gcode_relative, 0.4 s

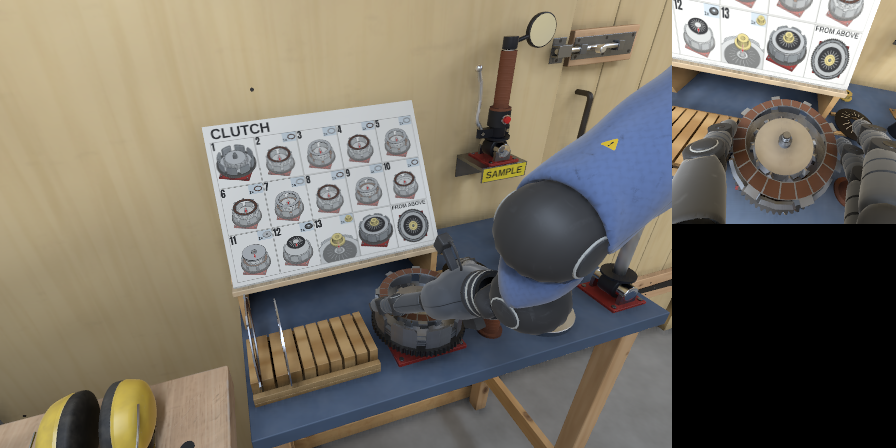R 848 -81 108, 80 -8 -59, -4 -100 7, 144, tips 0 -76 183, 15 98 174, -15 84 181. Base. Camera 438 233 535, 80 -33 -50, -41 -91 -6

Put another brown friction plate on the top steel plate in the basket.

G91 G1 X0.0 Y0.0 Z-0.6 A0.0 B0.0 C0.0 S152.3
M100 (thumb) 0.0 -10.7 -4.6
M100 (index) 0.0 -1.0 0.6
M100 (middle) 0.0 8.5 -3.9
